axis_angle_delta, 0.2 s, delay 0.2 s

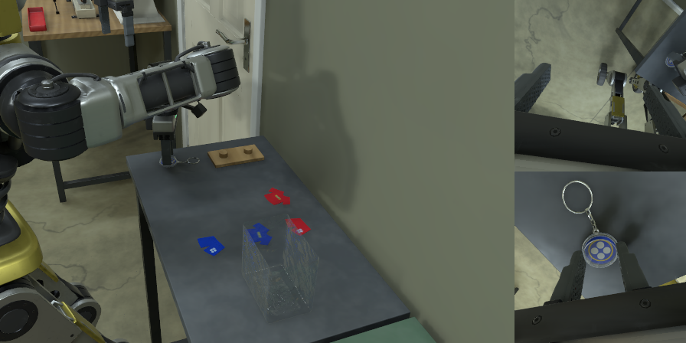R 403 74 21, 0 0 -100, -62 -79 0, 37. L 413 299 261, 0 0 -100, 0 -100 0, 110. Base. Camera -170 -888 672, 57 63 -53, 76 -65 4

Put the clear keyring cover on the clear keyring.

right position: 0.1 0.0 -0.2; gripper: 3.4
